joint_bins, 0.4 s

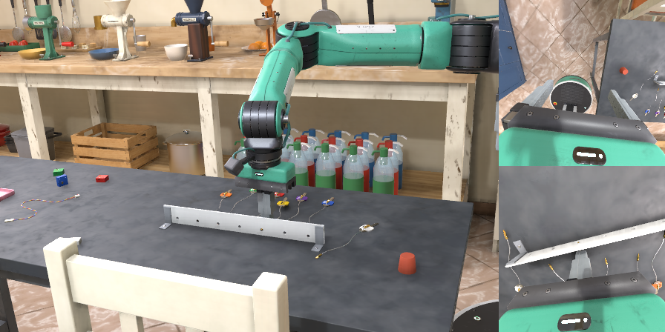R joints 99 67 -112 87 -86 77 16, 592 -515 25, -1 -1 -100, 5 -100 1, 0. L joints 104 10 -88 76 -77 97 -113, 622 -32 242, 0 0 -100, 0 -100 0, 110. Torso joints 540. Camera 1494 23 506, -80 -51 -33, -52 85 -6

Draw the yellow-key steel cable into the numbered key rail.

127 126 128 126 129 128 127 0 128 128 128 128 128 128 128 255 128
